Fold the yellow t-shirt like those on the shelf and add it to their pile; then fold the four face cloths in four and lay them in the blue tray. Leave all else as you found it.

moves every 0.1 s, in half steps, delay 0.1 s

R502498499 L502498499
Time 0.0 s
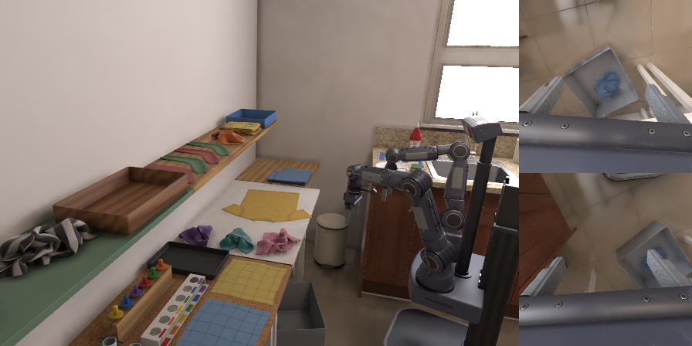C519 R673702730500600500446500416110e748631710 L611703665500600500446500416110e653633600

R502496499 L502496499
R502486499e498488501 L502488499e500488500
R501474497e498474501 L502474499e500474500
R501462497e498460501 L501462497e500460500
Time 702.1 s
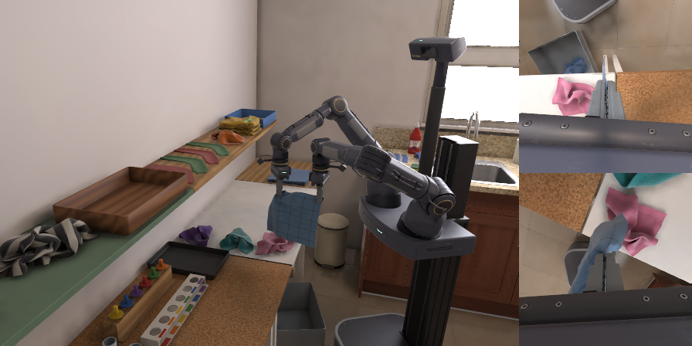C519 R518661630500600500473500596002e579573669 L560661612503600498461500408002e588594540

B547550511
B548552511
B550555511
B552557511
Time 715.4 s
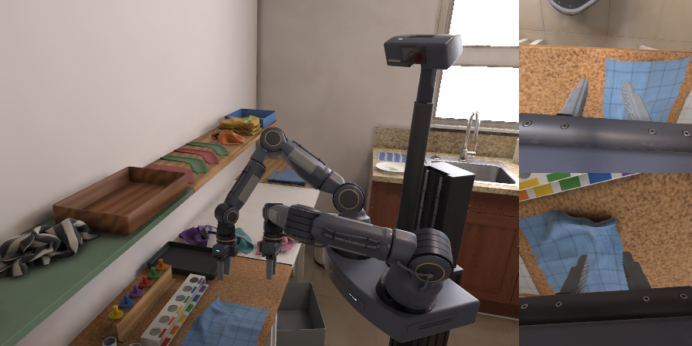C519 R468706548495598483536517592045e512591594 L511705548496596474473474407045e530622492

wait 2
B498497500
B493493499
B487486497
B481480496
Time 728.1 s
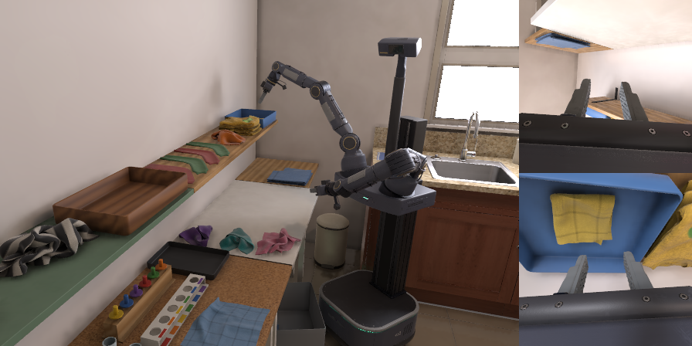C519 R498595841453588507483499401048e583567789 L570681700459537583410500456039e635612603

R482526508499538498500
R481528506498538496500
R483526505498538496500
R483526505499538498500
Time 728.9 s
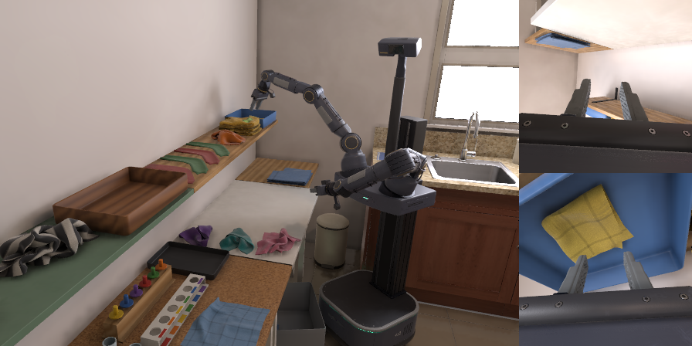C519 R490607844467590528434499425048e571574785 L570681700459537583410500456039e635612603

R489522505501530497500
R496510502502516499500
R502500499
hold
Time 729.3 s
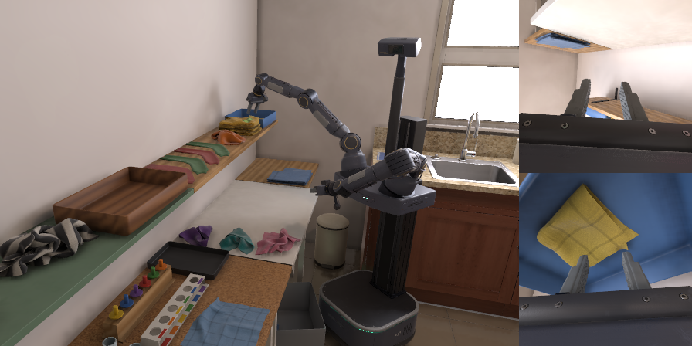C519 R487611845474591533422500437045e567578785 L570681700459537583410500456039e635612603

hold
hold
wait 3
R504494500
hold
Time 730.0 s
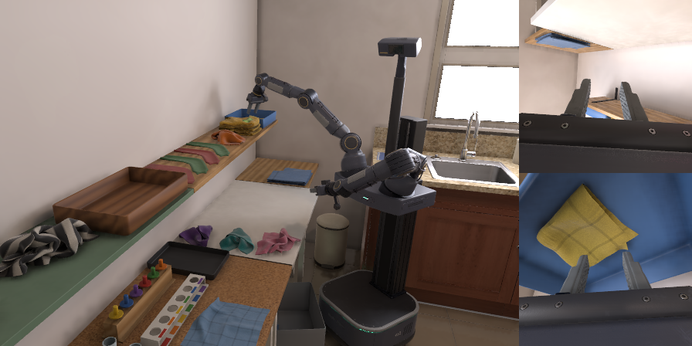C519 R487610845473591533422500437045e567579785 L570681700459537583410500456039e635612603

hold
hold
R494516507
R485534515
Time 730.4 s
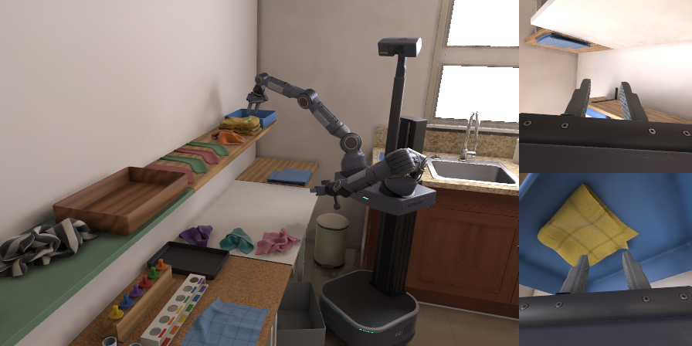C519 R486612846473591533422500437045e566579785 L571681700459537583410500456039e635612603

R476548521
R477546518
R488542512
R499532503
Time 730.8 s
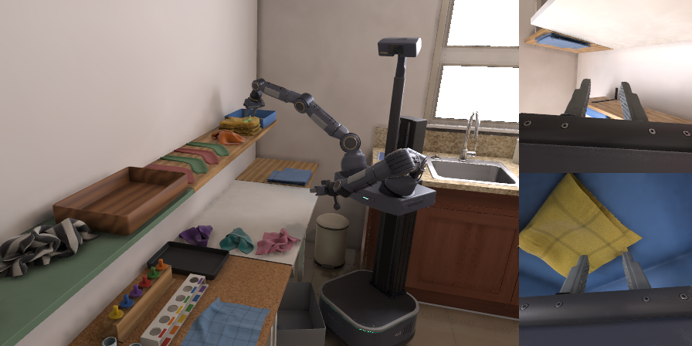C519 R482621849474591533422500437045e562586788 L570681700459537583410500456039e635612603

R504518498
R504508498
R504506500
R504504498
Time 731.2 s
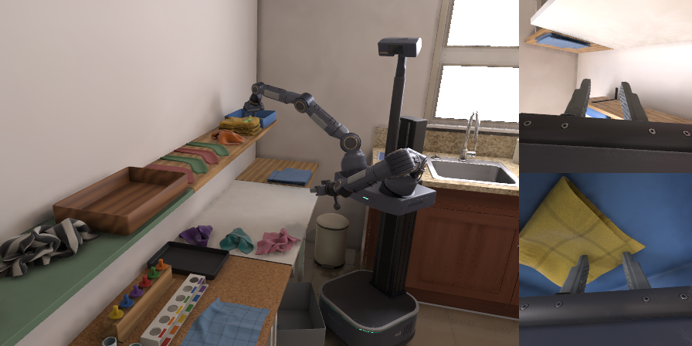C519 R482625849473591533422500437045e563584787 L570681700459537583410500456039e635612603

R504500498
hold
hold
R504498498498500501495
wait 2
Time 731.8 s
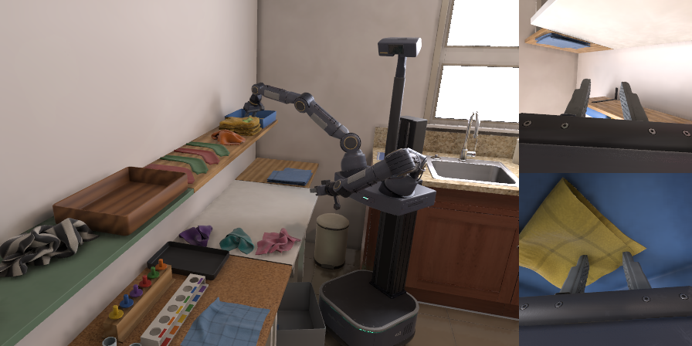C519 R482625849473591533422500437045e563584787 L570681700459537583410500456039e635612603

hold
hold
hold
R502498499500500500496
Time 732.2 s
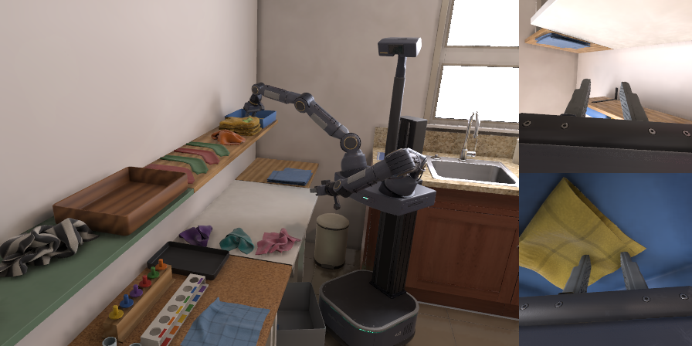C519 R482625849473591533422500437040e563584787 L570681700459537583410500456039e635612603

hold
hold
R504498500
R504498500500500500496
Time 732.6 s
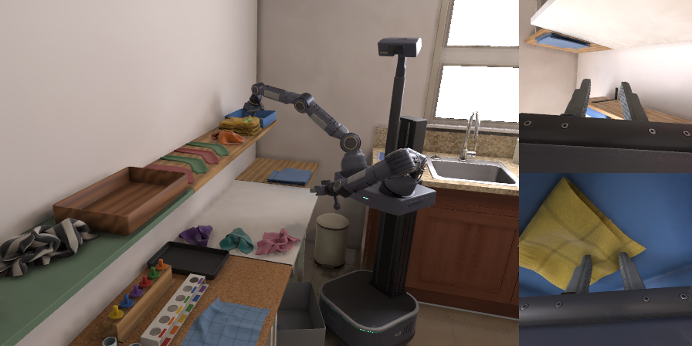C519 R482625849473591532422500437036e562585787 L570681700459537583410500456039e635612603

hold
hold
hold
R504498498500500500496
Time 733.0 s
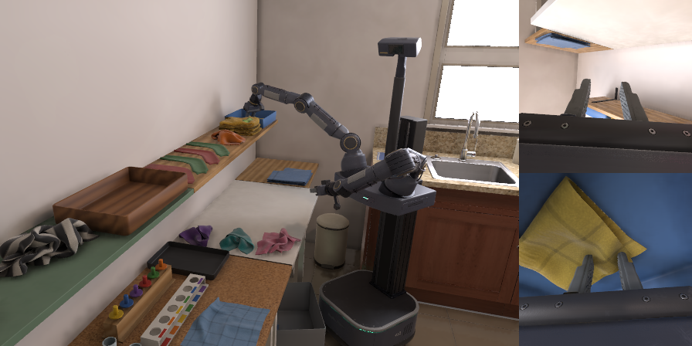C519 R482625849474591532422500437028e562585788 L570681700459537583410500456039e635612603

hold
hold
hold
R504498498501500502495
hold
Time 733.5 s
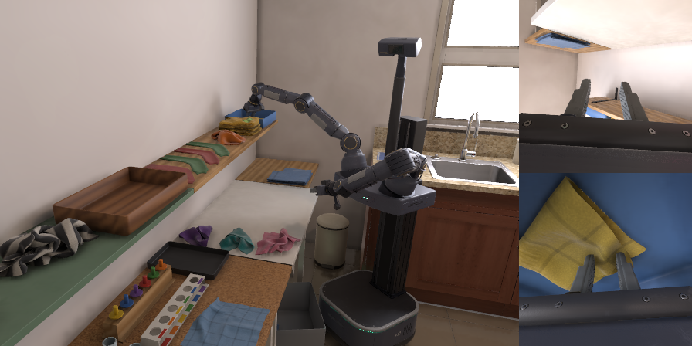C519 R482625849473591533422500437023e563585787 L570681700459537583410500456039e635612603

hold
hold
R502498499500500500496
hold
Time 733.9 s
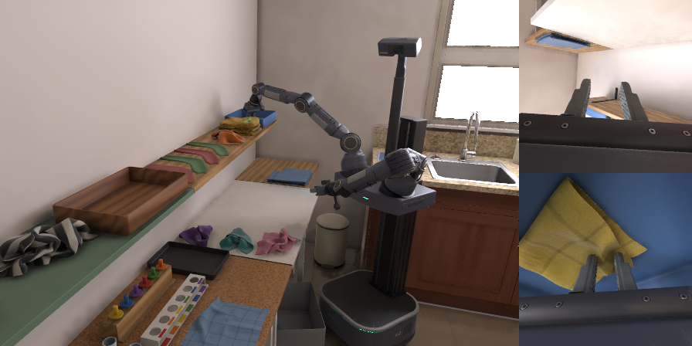C519 R482625849473591533422500437019e563584787 L570681700459537583410500456039e635612603

hold
hold
R504498500500500500496
hold
hold
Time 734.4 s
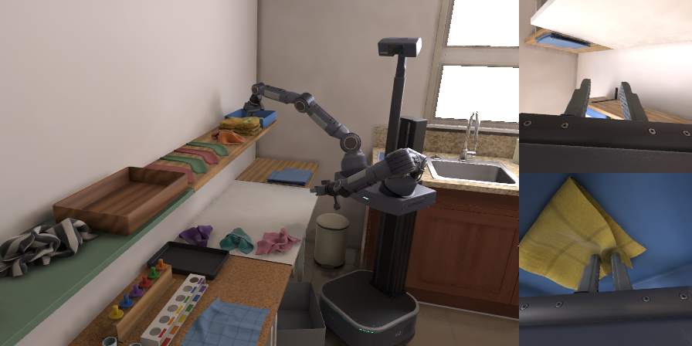C519 R482625849473591533422500437016e563584787 L570681700459537583410500456039e635612603

hold
R504498498500500500495
hold
hold
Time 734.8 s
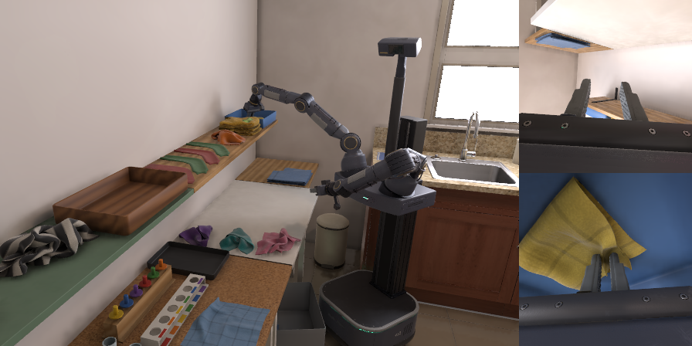C519 R482625849473591533422500437011e563584787 L570681700459537583410500456039e635612603

hold
R502498499500502500495
R502498499500502500495
R503500501500500500500
hold
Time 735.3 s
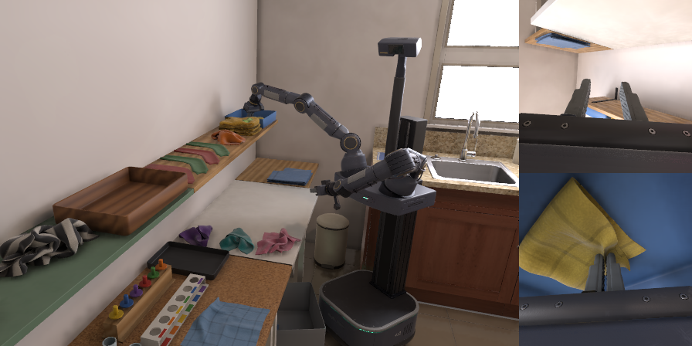C519 R482625849474591533422500437003e562585787 L570681700459537583410500456039e635612603

hold
hold
hold
hold
hold
hold
R504498498
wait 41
R508482499
R514466496
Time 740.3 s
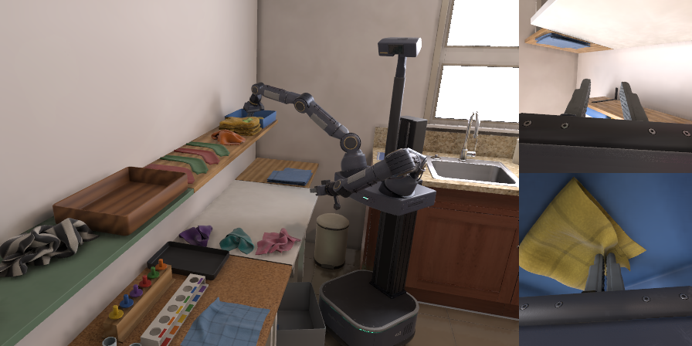C519 R482624849474591533422500437003e562585787 L570681700459537583410500456039e635612603

R516456496
R517452493501498502500
R529436487503494503500
R545416479507488506500
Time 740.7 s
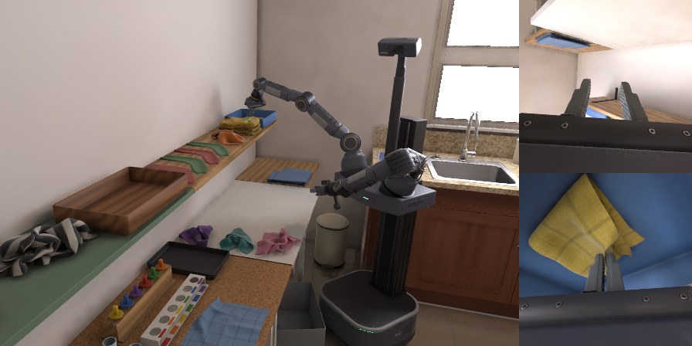C519 R486615848472590533423500436003e566580787 L570681700459537583410500456039e635612603

R556404474510484509500
R553412475508484509500
R533446486504490505500
R515478494
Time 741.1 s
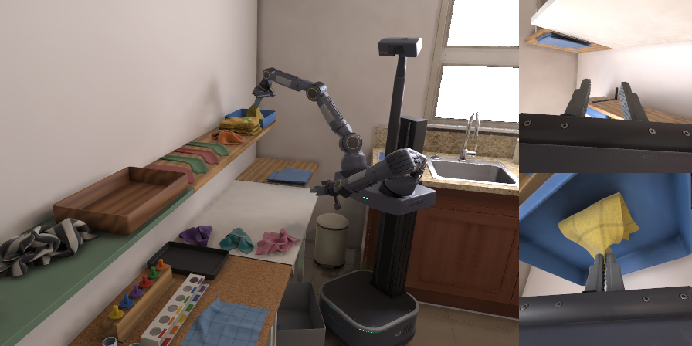C519 R495598843464587535430500429003e579567781 L571681700459537583410500456039e635612603

R502498499
hold
hold
hold
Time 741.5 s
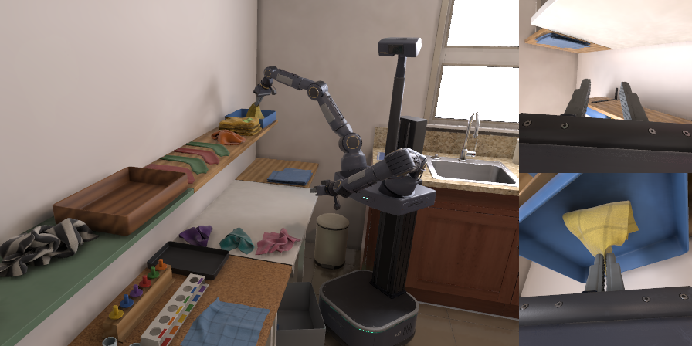C519 R495598844465587535430500429003e579567782 L570681700459537583410500456039e635612603

hold
hold
R520468496504490505500
R538440492508482508500
R553420491509478511500
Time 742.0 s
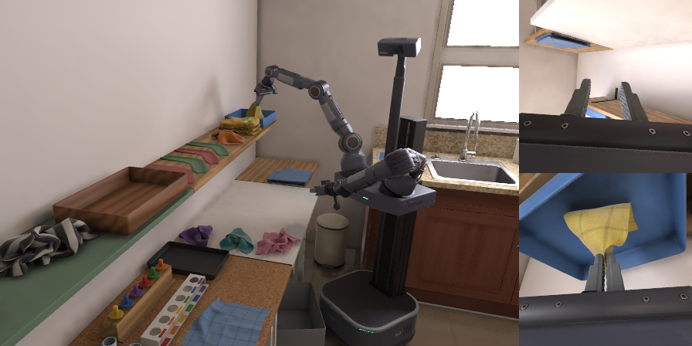C519 R498592843460585535434500425003e585563781 L570681700459537583410500456039e635612603

R550422490507478512500
R546426491507480510500
R548428490507478510500
R555436485506478508500
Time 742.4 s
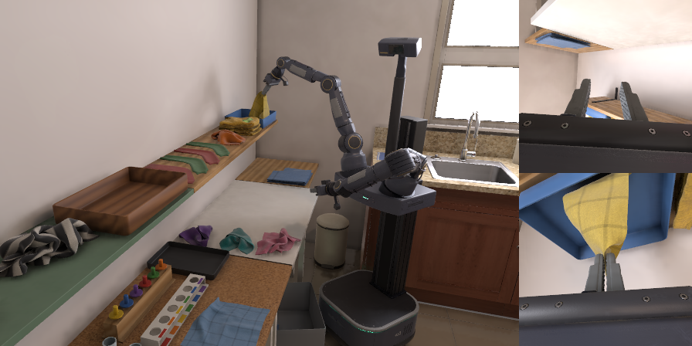C519 R508576841447579531449500414003e600557783 L570681700459537583410500456039e635612603

R561440480505476507500
R564448477502476506500
R564450477502476506500
R564450477502476506500
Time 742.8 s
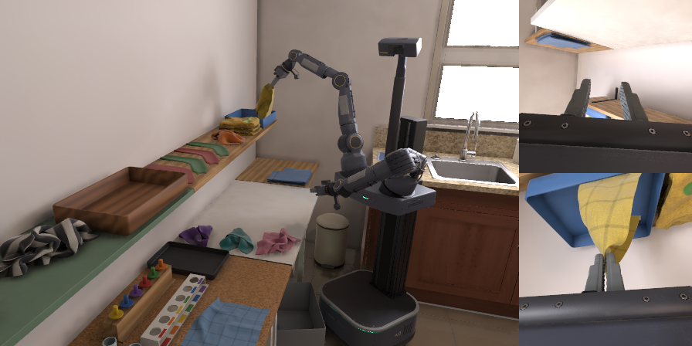C519 R521565836439576524463500407003e616555787 L570681700459537583410500456039e635612603

R565454474502474506500
R563482460500474500500
R562512447499476492500
R560530437497476488500
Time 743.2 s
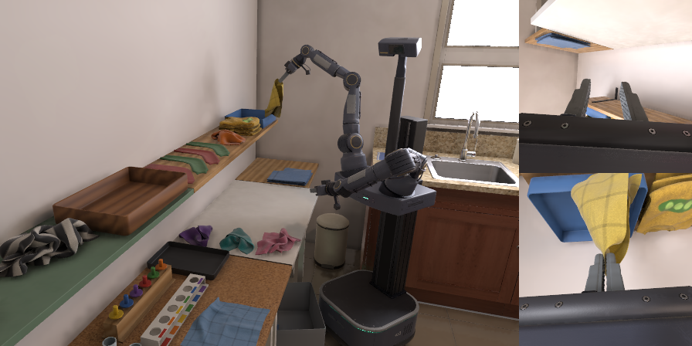C519 R533563828437577513480501402003e630556792 L570681700459537583410500456039e635612603

R561532435497476488500
R562532437497476488500
R559534435499476487500
R543546434499478487500
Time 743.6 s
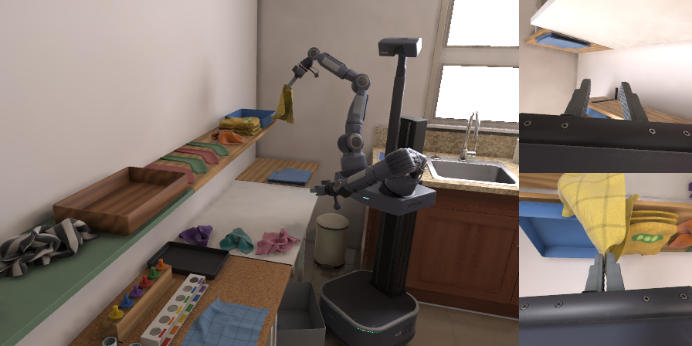C519 R543569816442581503495501400003e643559794 L570681700459537583410500456039e635612603

R525558431500480485500
R513564429501482482500
R511564428501484482500
R511564428502484484500
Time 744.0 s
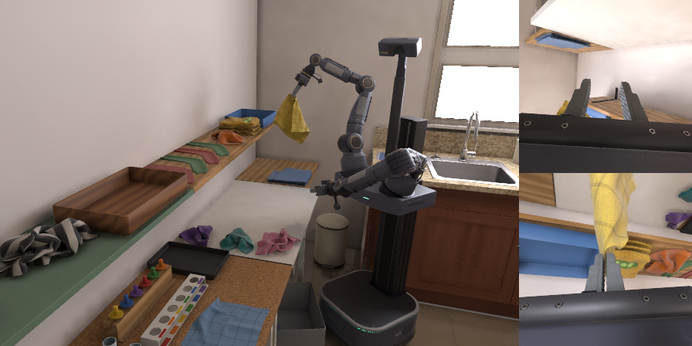C519 R547582802451587497508501400003e647561795 L570681700459537583410500456039e635612603

R511564430502484484500
R512562432502484484500
R513564429502484484500
R513562429502482484500
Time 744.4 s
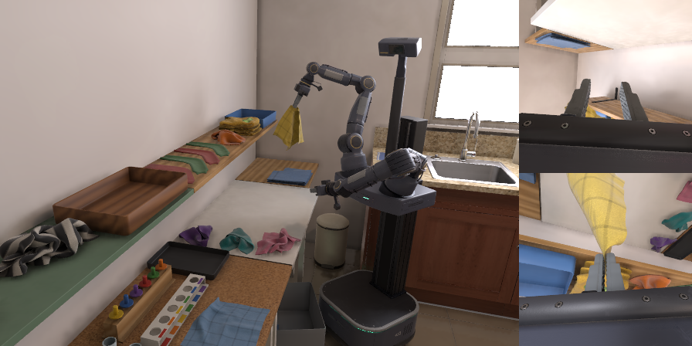C519 R549596787462592494519502402003e647561795 L570681700459537583410500456039e635612603

R512560432502484484500
R512562432502484484500
R512562432502484484500
R509564435504482483500
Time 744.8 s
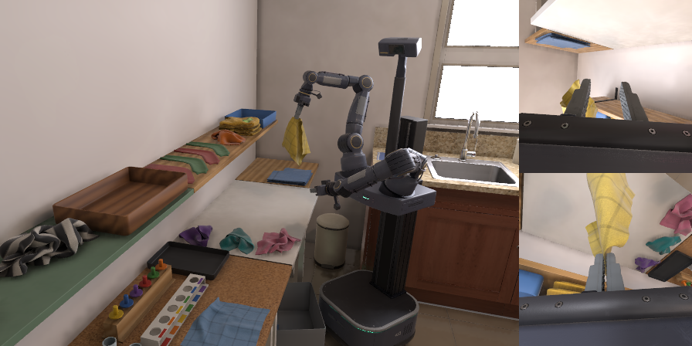C519 R551609773474596492531500405003e642559795 L570681700459537583410500456039e635612603

R506564437506482484500
R504566438508482483500
R503566436508482483500
R504564438508482483500
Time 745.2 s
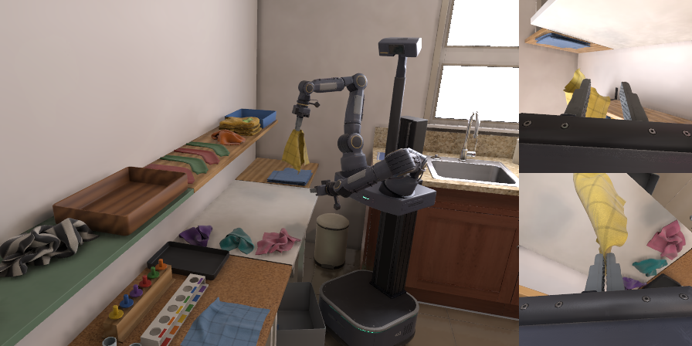C519 R551622760486599495543501410003e631557793 L570681700459537583410500456039e635612603

R504564438508482483500
R504566438508482483500
R503562440506482484500
R504536464
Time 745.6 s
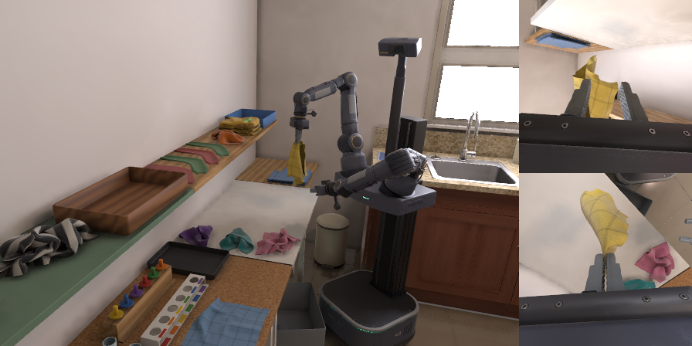C519 R551637746500600500555500416003e615555788 L570681700459537583410500456039e635612603

R503512486501496497500
hold
R503498501
hold
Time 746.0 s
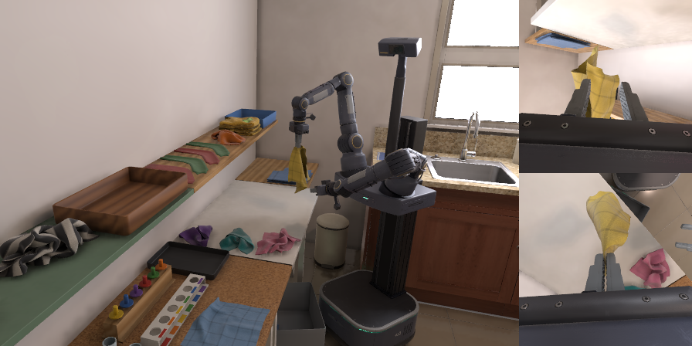C519 R551638745500600500555500417003e613555787 L571681700459537583410500456039e635612603

hold
R501500502
hold
R501500502
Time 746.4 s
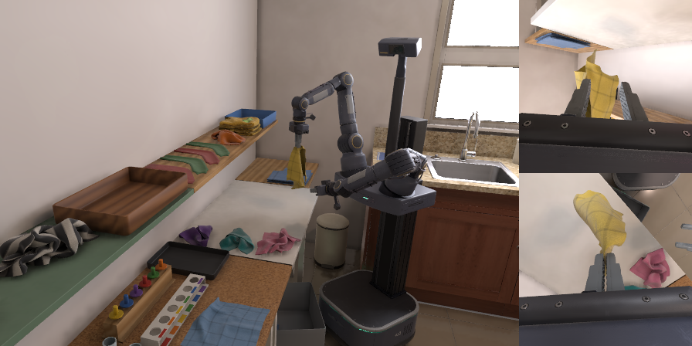C519 R551638745500600500555500417003e613555787 L571681700459537583410500456039e635612603

hold
hold
hold
hold
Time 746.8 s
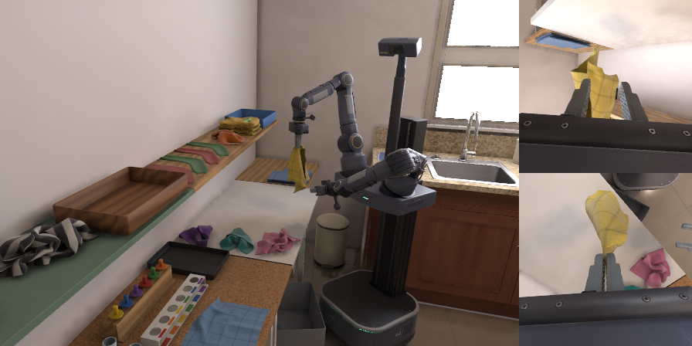C519 R551638745500600500555500417003e613555787 L571681700459537583410500456039e635612603

hold
hold
hold
hold
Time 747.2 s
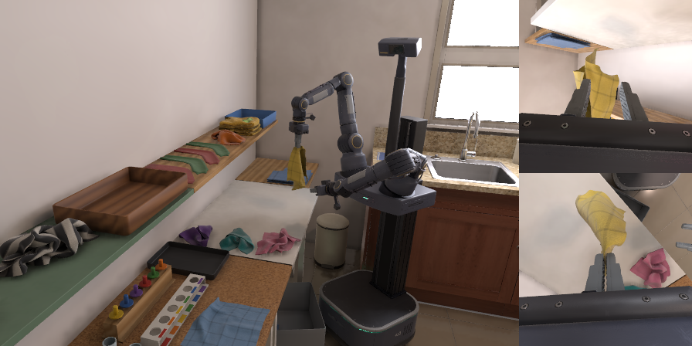C519 R551638745500600500555500417003e613555787 L571681700459537583410500456039e635612603

hold
hold
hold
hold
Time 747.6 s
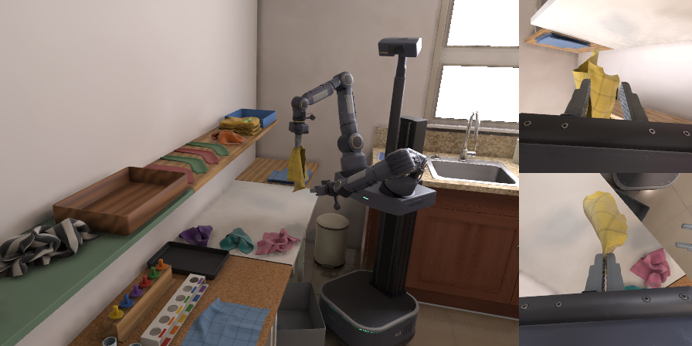C519 R551638745500600500555500417003e613555787 L571681700459537583410500456039e635612603

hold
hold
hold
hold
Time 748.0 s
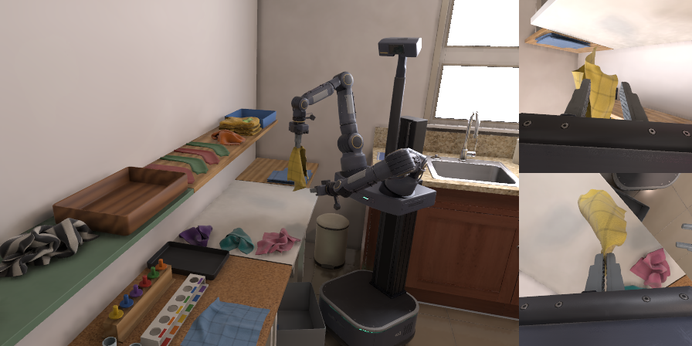C519 R551638745500600500555500417003e613555787 L571681700459537583410500456039e635612603

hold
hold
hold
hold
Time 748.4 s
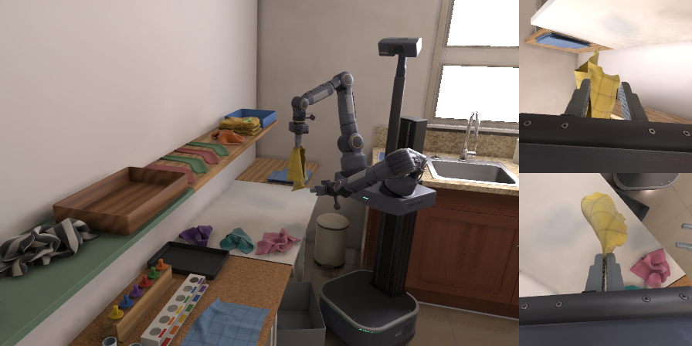C519 R551638745500600500555500417003e613555787 L571681700459537583410500456039e635612603

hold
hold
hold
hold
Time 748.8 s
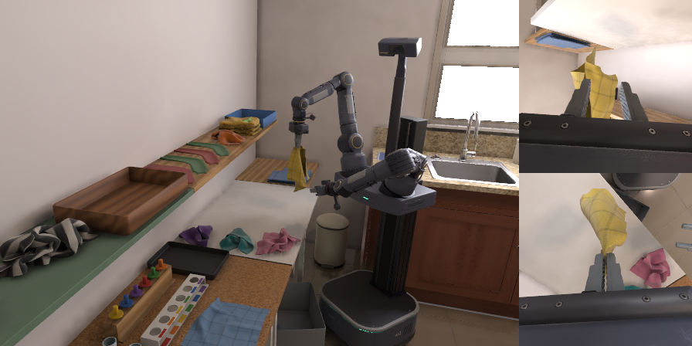C519 R551638745500600500555500417003e613555787 L571681700459537583410500456039e635612603

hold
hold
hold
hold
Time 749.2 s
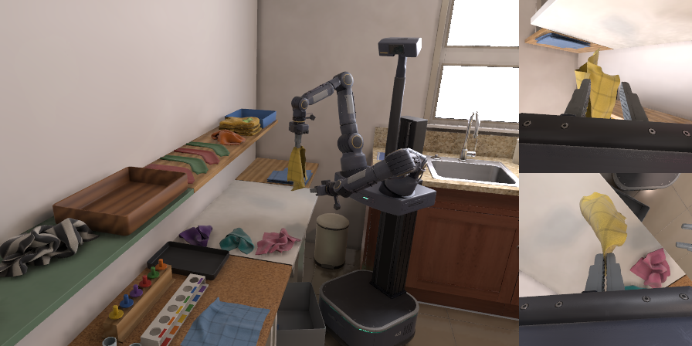C519 R551638745500600500555500417003e613555787 L571681700459537583410500456039e635612603

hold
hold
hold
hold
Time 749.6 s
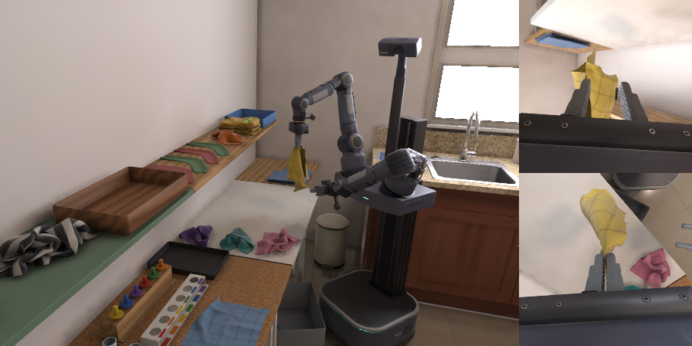C519 R551638745500600500555500417003e613555787 L571681700459537583410500456039e635612603

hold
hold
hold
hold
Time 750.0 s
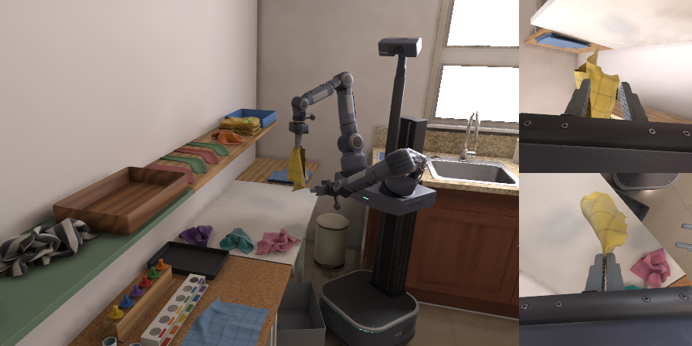C519 R551638745500600500555500417003e613555787 L571681700459537583410500456039e635612603

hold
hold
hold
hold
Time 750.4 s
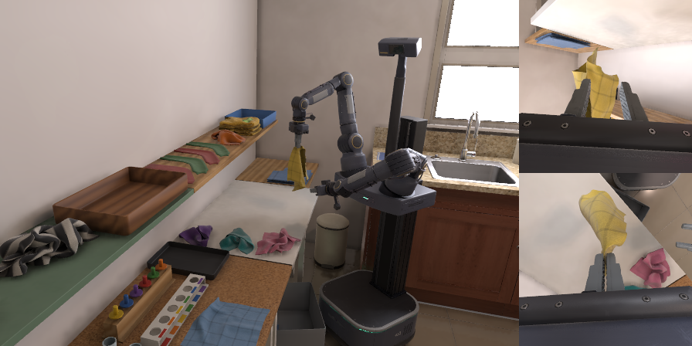C519 R551638745500600500555500417003e613555787 L571681700459537583410500456039e635612603

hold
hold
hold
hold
